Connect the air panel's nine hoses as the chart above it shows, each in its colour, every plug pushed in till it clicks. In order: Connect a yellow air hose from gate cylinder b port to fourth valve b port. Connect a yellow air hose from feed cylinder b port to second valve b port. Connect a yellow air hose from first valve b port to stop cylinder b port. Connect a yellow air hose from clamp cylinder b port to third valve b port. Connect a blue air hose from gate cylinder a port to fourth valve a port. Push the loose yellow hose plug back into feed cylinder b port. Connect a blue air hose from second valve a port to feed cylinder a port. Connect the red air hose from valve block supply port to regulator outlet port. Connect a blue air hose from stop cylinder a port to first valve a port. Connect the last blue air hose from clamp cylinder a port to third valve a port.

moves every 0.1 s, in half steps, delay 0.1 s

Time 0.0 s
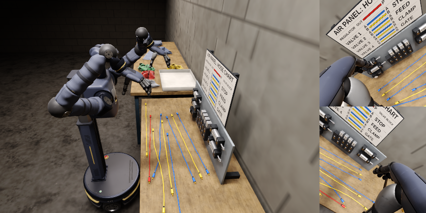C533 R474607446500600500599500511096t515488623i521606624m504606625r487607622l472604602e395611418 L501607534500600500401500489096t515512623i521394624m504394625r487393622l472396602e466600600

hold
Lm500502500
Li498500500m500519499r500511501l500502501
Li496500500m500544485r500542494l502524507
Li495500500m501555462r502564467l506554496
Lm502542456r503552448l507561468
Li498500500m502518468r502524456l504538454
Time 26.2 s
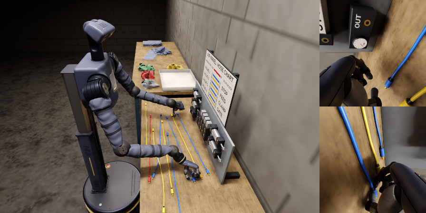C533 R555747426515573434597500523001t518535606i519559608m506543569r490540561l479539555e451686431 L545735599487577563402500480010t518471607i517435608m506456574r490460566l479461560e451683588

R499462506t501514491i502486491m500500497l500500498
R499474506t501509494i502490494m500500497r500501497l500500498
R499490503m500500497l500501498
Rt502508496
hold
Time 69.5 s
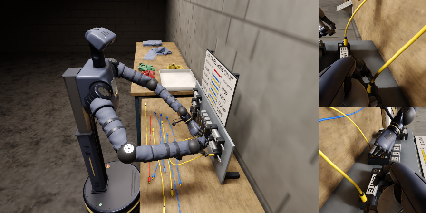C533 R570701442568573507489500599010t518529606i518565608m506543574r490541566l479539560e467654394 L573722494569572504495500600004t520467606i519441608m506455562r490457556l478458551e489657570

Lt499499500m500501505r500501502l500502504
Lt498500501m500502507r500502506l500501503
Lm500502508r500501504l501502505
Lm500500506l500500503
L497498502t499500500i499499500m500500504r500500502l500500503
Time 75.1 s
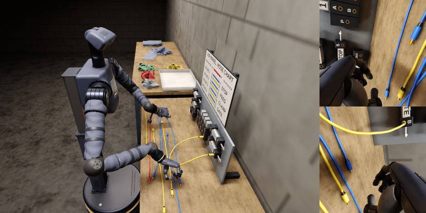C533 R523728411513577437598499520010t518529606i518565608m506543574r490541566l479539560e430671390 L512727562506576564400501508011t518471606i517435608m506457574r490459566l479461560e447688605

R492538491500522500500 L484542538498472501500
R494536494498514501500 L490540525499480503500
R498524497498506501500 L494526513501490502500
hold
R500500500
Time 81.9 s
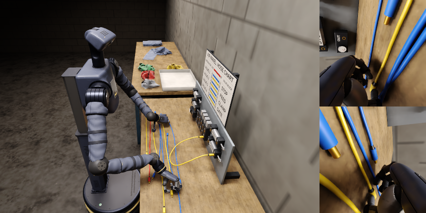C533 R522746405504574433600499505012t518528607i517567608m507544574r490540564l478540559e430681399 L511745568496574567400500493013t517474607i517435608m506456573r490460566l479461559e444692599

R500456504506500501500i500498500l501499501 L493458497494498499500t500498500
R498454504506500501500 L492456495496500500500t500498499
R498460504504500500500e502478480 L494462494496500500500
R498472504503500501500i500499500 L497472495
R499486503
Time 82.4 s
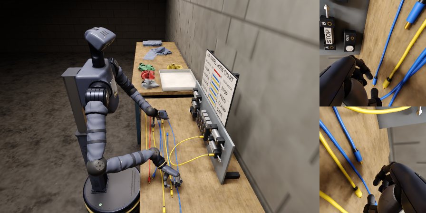C533 R522736406503577436600500505011t518529607i517566608m507544574r490540566l479539560e431676394 L509735566495577564400500493010t518471606i517435608m506457574r490460566l479461559e444691602

L500496500
hold
hold
R497524495497500499500 L501526506504500500500i500501500
R496548490494500499500 L505550511507500500500t500496499i501504498m500500499r500500499l500500499e503502493
R495554492493500500500 L505552508507502500500t500498500i500502500m500499500r499500500l501500500
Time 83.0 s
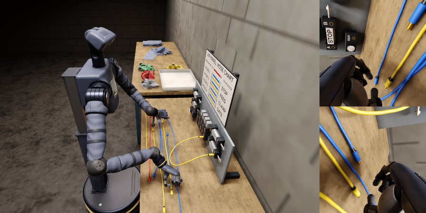C533 R522739405503576435600500504010t518529607i517565608m507544574r490540566l479539560e430678396 L510739567495575565400500493010t518471606i518436608m506457574r490460566l479461559e444691601

R498544497 L507538503504502500500t500496499i501504499m500500499r500500499
R499532498497500499500 L508524502503500501500t500500501i500499501m500500501r500500501l500500501
R500524500497500499500 L513512501
R500514500 L512512500
L504516500
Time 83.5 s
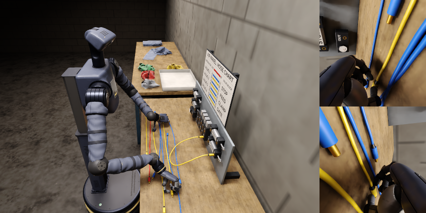C533 R521748404503573432600499504010t517529606i517565608m507544574r490540566l479539560e430682399 L512746568495573568400500493007t518469606i518437608m506457574r490460567l479461560e445692598

L502512499
Lr500500499
hold
hold
Rt501504500i501495500 Lt501495500i500505500
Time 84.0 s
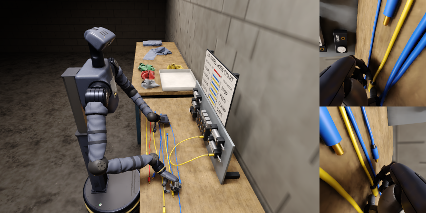C533 R521748404504573432600499504010t517529606i517565608m507544574r490540566l479539560e430682399 L512748568495573568400500493007t517469606i518437608m506457575r490460566l478461560e445692598

hold
hold
Rt500503500i501494500 Lt501500500
Lt501495497i501506497m500500499l500500499
Ri500499499 Lt502486492i503514492m500500497r500500497l501500497
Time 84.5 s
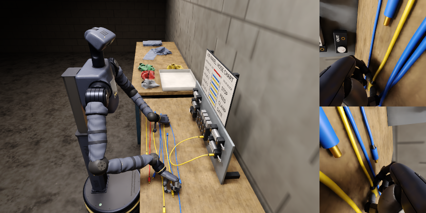C533 R522748404504573432600498504004t517533606i518562609m507544574r490540566l479539560e430682399 L513748568496573568400500493003t517467607i518440608m507457575r490460566l478461560e445692598

R494508499t500502500 Lt504478486i505521486
Lm500500497r500500497
Rt500502500 Lt503478486i504521486m500500497r500500497l501500498
Rt500502500i500499500 Lm500500497l501500498
Li505522485m500500497r500500497l500500498
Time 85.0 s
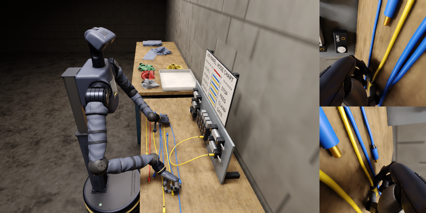C533 R522748404504573432600499504003t517536606i518564608m507544574r490540566l479539560e430682399 L513748568496573568400501493002t517465606i518441608m507457570r490460562l479461556e445692598

Rt500498500i500498499 Lm500500497r500500497l500500498
Rt501507495i502490495m500500498r500500498l500500498
Rt503515490i504482490m500500497r500500497 L498504501m500500497r500499498l500499498
Rt503520487i504479487m500500497l501500497
Ri505479487m500500497r500500497l501501497 L498502501
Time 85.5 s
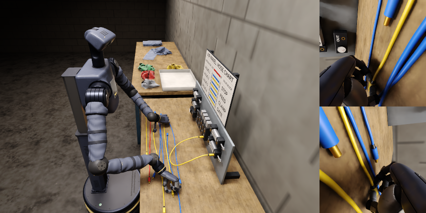C533 R522748404504573432600499504001t517537605i518562607m507544573r490540564l479539559e430682399 L513748568496573568400501493002t517465606i518441608m507457566r490460559l479460553e445692598

R496502500m500500497r500500497 L498500501m500499498r500499498l500499498
R496494500m500500497l501500498 L498490501
R496482500t503520487m500500497r500500497l500500498 L500478500
R498466504m500500497l500500498 L500466496t503482488i504519488m500499498r499499499l500499499
R499462506t502516490i504483490m500500497r500501497l500500498 L500464493t502486492i503515492m500499498r499499499l500499499
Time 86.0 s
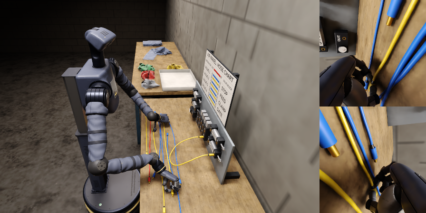C533 R521745404503573432600500504001t518537606i518562608m507544567r490540560l479540554e430680398 L513745568495573568400500493002t517465607i518441608m507456563r491459556l478459551e446692599

R500478504t501512493i503487493m500500497r500501497l500501498 L500476496t501489494i502512494
Rt500509495i502490495m500500497l500501498 Lt501489494r500498499
Rr500501498l500501498 Lm500500501
Rm500501498
hold
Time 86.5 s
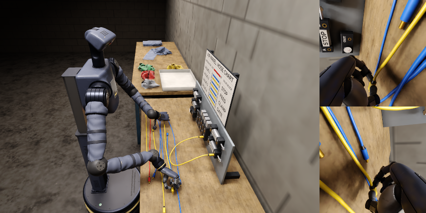C533 R521741405503573432600500504001t519537606i518561608m507544563r490541556l478541551e430680397 L513740567495573568400500493003t517465607i518441609m507455562r490457555l478458550e446691599

R498494501r499502500l500501500 L500494500
R500464504 L500466496
R500432507e507474477 L500434493
R503408512e512468474 L501410487e528484506
R505398516497500502500t500510494i502489494e518472479 L502398480503500501500
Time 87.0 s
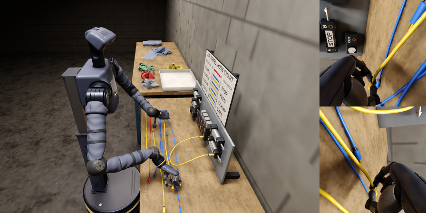C533 R521731406503573432600500505001t519537606i518561608m507545562r490543556l478542551e431675393 L513731566496573568400500493003t517465607i518441609m507455562r490457555l478458550e449689601

R508396521489498502500t501512492i503487492e528484492 L506396472510502501500t502487492i503514491r500500501l500500501e541488475
R511402526482496504500t501515491i503485491e539494502 L511404465518506503500t502484491i503516490e512520436
R515414528475490506500t502517489i504483489 L514416463524512501500t502482489i504518488e497532424
R519426526473482505500t502518488i503481488 L513430464529518501500t502480487i503519486e501520438
R520438528473476503500 L519440462528524499500t503478485i503521484e507508455
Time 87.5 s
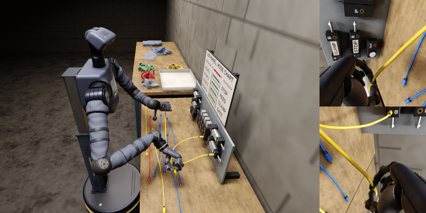C533 R524705412506563422599504510001t519537606i518561608m507545562r490543556l478542551e440672392 L515705558500563577400500500002t517465607i519441609m507455562r490457556l478458551e453692587

R522444528474472500500t501514491i503485492m500501499r500500499l500500499 L523448462525528499500t503479486i504521485e514500470
R525448529478470499500t500510494i502489494r500501498l500501499 L527456460522532498500t503483490i503517489m500500499r500500499l501500499
R527454528483468499500t500509495i502490495r500500499l500500499 L527462457518534496500t502487493i502513492r499499498l500500499
R528460530487466499500m500500501 L529468456514534496500t502489494i502511493r500500499
R530464529491464496500t500510494i502489494 L532474457510536496500
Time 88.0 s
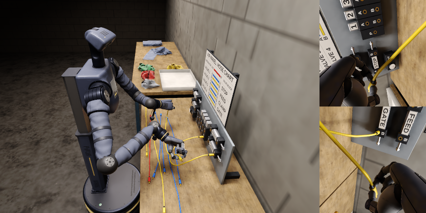C533 R532691420528546416593508536002t519537606i518561608m507546561r490543555l478542550e445668390 L523692547524546585404499528002t517465607i519441609m507455562r490456555l478458550e459690583

R531468528495462496500t501512492i503487492l501500501 L535478457505536497500t502488493i502512492m500500501r500500501
R532474525497462499500t501515490i503485491 L534484460502536499500t502485492i503514491l501500501
R533478526500462500500t501517489i503483490r500500501 L535492462500538500500t502483490i504516489
R535482525500462500500t502519488i503481488 L538498462500538500500t502481488i504518488
R535484523500462500500t502520486i502479486 L539502464498536501500t503479486i505520486
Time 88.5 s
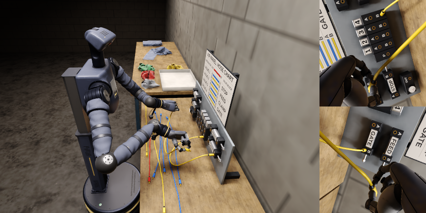C533 R542683428556542429576509565001t518537606i521561608m507546562r490543556l478542551e445659385 L533687536552542574418499558003t518466607i518442608m507455563r490456556l478458551e463686586

R537488522500462500500t503520486 L540506466498536501500t503477484i505522484
R537494522501462502500 L541510467499538498500e512478530
R539496521502462503500 L539516468499538498500e513478532
R538498519503462505500 L540522473498536501500
R538502519504462510500 L541526475498536501500
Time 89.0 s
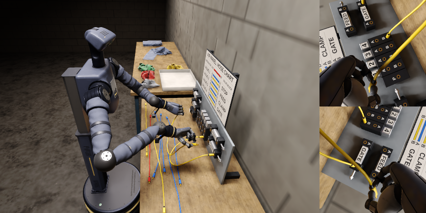C533 R553681435576543452549510587001t519537606i518561608m507546562r490543556l478542551e447651382 L545690525574542553442499582003t518466607i518442608m507455563r490456556l478458551e466681593

R538504516505462511500 L542530476498536501500
R539504513505464511500 L543536478498534501500
R538506512504466510500 L540540482495532508500
R535508511504470510500 L537542484495530515500
R532510510502474511500 L534540490492528521500
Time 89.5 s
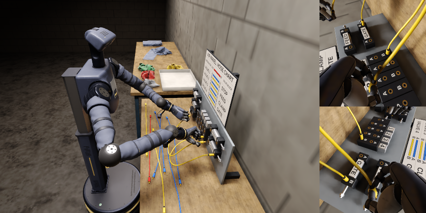C533 R563683439583552480517510598001t520537606i518561608m507546562r490543556l478542551e456643383 L556699518585546528470499595002t518466607i518442608m507455563r490456556l478458551e470675597

R530510510501476509500t501518487i504482488r500500499 L531540493491524527500
R526510507500478507500t500514491i503486492m500500499r500501498l500500499 L529542494491520531500
R525512506500480504500t500510494i502490494 L529544494495520534500
R525514506500484504500t500509494r500500499 L528548496496516531500
R527518505500488504500 L529554501496510528500
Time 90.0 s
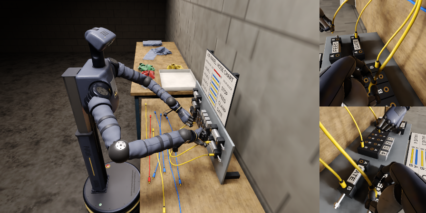C533 R571686442582557497497510599001t519537606i519561608m507546562r490544555l478542550e464646388 L564711515574567508490499599002t518465607i518442608m507455563r490456556l478458551e482660596

R524516504e523510518 L523550502497506521500
R515514502 L518538503e521474470
R507506503 L507524500t501478485i504521485
Lt501482488i504518488m500500499r500500499l500500499
L498500501t500486491i503514491
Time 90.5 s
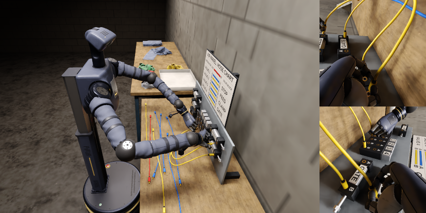C533 R575689443581558500493510599002t519536606i518561607m507546561r490543555l478542550e467647391 L569722515566575504493500600002t518465607i519442608m507455563r490456556l478458551e487653590

Ri502491495m500499501r500500501l501500501 Lt500489493i502511493
R500500500
R502500499 Lm500500501l501500501
R506498499500502504500 L504498500501502502500
R511496498500504507500 L510496501
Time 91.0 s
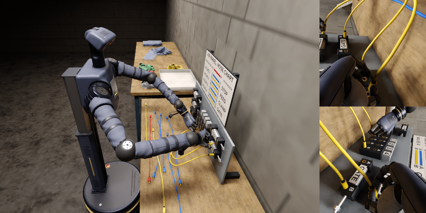C533 R576689443581559500493510599001t519536606i518561608m507545562r490543556l478542551e468647391 L569722515566575504494500600003t518466606i519442608m507455562r490456555l478458550e487653590

R513496499 L510496501500502500500
R509500499 L504500500
R507500500 L504500500
R507498500 L504498500
R508498502 L507498500
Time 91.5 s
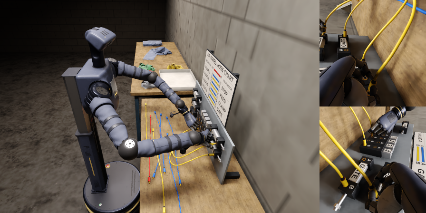C533 R578689442579561498494510599001t519536606i518561608m507545562r490543556l478542551e470647393 L571722515565575504495500600003t518466606i519442608m507455563r490456555l478458551e489651588

R508498502499500503500 L508500502
R508496502500502514500t500511494i501490494 L508500502
R510490501498504527500t500513492i502488493 L507500500
R510486501497504533500t501515491i503486492 L508500502500500504500
R510486501499504532500t501518489i504484490 L510500501498500508500e504498488
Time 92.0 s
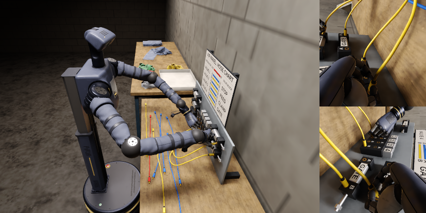C533 R579689443570571497494510599001t520536606i518561607m507545562r490543556l478542551e476644397 L573722516565576504495500600003t518466606i519442608m507455563r490456555l478458551e489651586

R507490500499504522500t501519488i503482489 L507498500t500488494i502512493r500500501
R504496500499502510500t501522486i502480487 Lt500485492i502514491
Rt501522485 Lt501483490i503516489
Lt501481489i502518488
Lt502479487i502519486
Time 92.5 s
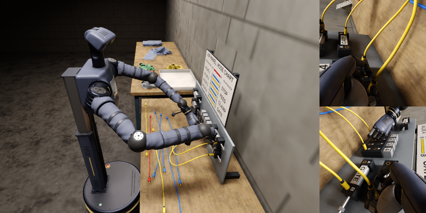C533 R579687443560580495494510599001t520536606i518561607m507545562r490543556l478542551e480643400 L573721516563578503495500600003t517466606i520442608m507455563r490456556l478458551e489651586

Lt503477485i504521484
hold
hold
R512500497500500493500 L511500503501500494500
R520498497501500487500 L519500504501500490500
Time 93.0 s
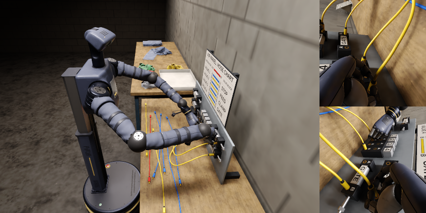C533 R579687443561579495494511599001t520536606i518561607m507545562r490543556l478542551e479643399 L573721516563578503495500600003t518466607i519442608m507455563r490456556l478458551e489651585

R523498495501500483500 L523500507500500488500
R527500495501500483500 L524498508500500488500
R525502494501500490500 L522500510
L520500509502498496500
hold
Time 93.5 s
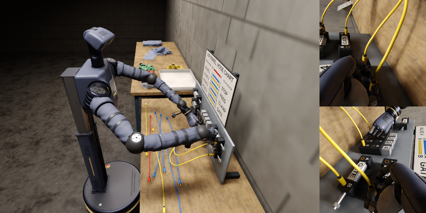C533 R582687443569572497494510599001t521537606i518561607m507545562r490543556l478542551e478645399 L576721516569573503496500600003t520466607i519442607m507455563r490456556l478458551e489653585

L514500508
hold
hold
hold
Lt499476484
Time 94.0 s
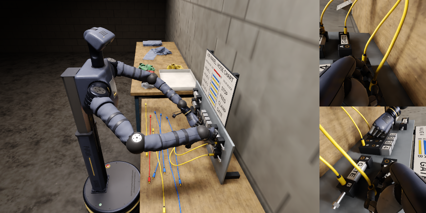C533 R582687443569572497494510599001t521536606i518561607m507545562r490543556l478542551e478645399 L576721516569572503496500600003t520466607i519442607m507455563r490456556l478458551e489652584

R511502498t499514492i502487494 L510502508t499485491i503514492
R497504499t500502499i501497499 L497504507t500497499i501503499
R482506502t500499500i500501500 L483506503t500501500i500499500e495498522
R471506502500500500500i501500500 L471506502t501502500i500498500e486512530
R465504501t501500500 L467502500
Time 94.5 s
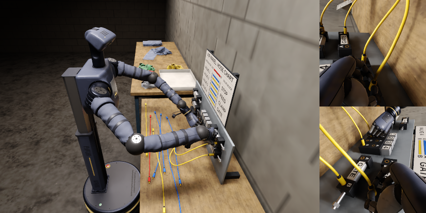C533 R580687443569572496495510599003t520535607i519561607m507545562r490543556l478542551e475645396 L575722516569572504495499600004t519467607i518441608m507455563r490456556l478458551e488653588

L479498501
R493498500t499499500i499499500m500499504r500499502l500499501 Lt499500500i500499500m500501505r500502503l501502502
Rt498498500i499500500m500498507r500498506l501498505 Lt498499500m500502507r500501503l500501503
Rm500499509r500499504l500499504 L503502501m500502507r500502506l500501504
Rt498499500r500497504l501498504 Lm500500506r500501503l500501503
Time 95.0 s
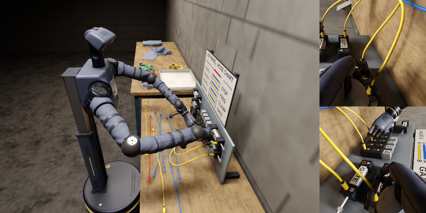C533 R577688443570572496494510599002t519534606i518560607m507543568r490542559l479540554e473644394 L571722516569572504495500600005t519467607i518439608m507456568r490458559l478459553e487654590

Rm500500502r500498504l501498503 Lm500500505l501503504
Rm500500502l501498503 L497496502r500500502l501502503
R498498501m500500502l500500502 Ll500501504
Rr500500502 Lr500500502l500500502
Rm499501502l500500501 Lr500500502
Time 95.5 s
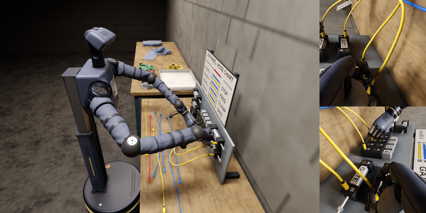C533 R576687443570572497494510599003t518533606i518561607m507543573r490540564l479539558e473644394 L571722516569572504495499600004t518467607i518439608m507457574r490459563l479462559e487654590

R499500498r500501501l500500501
Rt499502500i500498500r500501501l500500501 Lt499498500i500503500r500501502
Rt500504500i501496500 L502500499t499495500i500505500
Rt500504500 L507500500i500505500
Ri500495500 Li500505500
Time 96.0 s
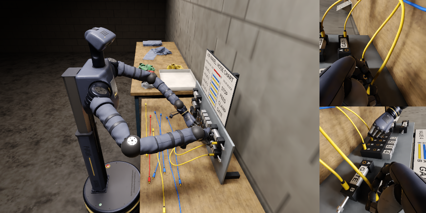C533 R576687443570572496494510599000t518537606i519558608m506544574r490540566l479539559e473644394 L571722516569572504495500600000t517463607i518443608m507457574r490460566l479462559e487653590

R502500499i500495500 Li500501500
R507500500t500501500 L506500501t501496496i502507496m500500499r500500499l500499500
R517500501t500502500i500501500 L509500504t502487491i503516490m500500497r500500497l501499498
R523500500t500501499i501497499 L515500505t503479484i505523483
R525500499t501510494i503488493m500500498r500500498l500501498e515494512 L520502506t503478484m500500497r500500497l501499497
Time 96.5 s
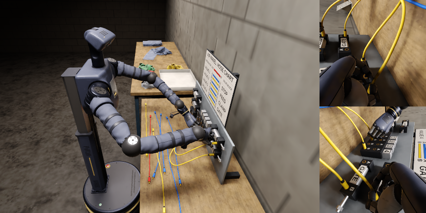C533 R577687442569572497494510599000t518537607i519558608m506544575r490540566l479539559e475645396 L572722516569572504495500600000t518464606i520444608m507457571r490460564l479461558e488652588

R522500498t502518487i504480487m500500497r500500497l501500497 L521500508m500500497r500500497
Rt502523484i505477484l501500497 L521500508m500500497r500500497l500500498
Rm500500497r500500497l501501497 L521502508m500500497r500500497l500500498
Rt502523484m500500497r500500497l501500498
Rl500500498 Lm500500497r500500498l500500498
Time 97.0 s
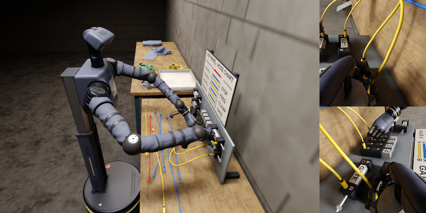C533 R578687443569572497494510599000t519536606i519557608m506544570r491540562l479540555e475644396 L572721516569572503496500600000t518463606i519444608m507457567r490460560l479460554e489651587

R513502499t501518488i503482488l501500500 L510500505t502482489i503518488m500500499r500500499l500500499
R503500501t500507496i501495496m500500502r500500502l500500502 L498496501500500500500t500494496i501505496m500500504r500500503l500500502
R491490501501500502500t499495499i499506499l500500504 L487486499t499505501i499494499m500500506r500500504l500500504
R479474501t498492501i498509500m500500505 L476472499t499508500i499491499m500500506r500501504l500501503
R463450504t498490502i498510501r499500502 L461452498t499510501i498489500m499500505r500500502l500500502
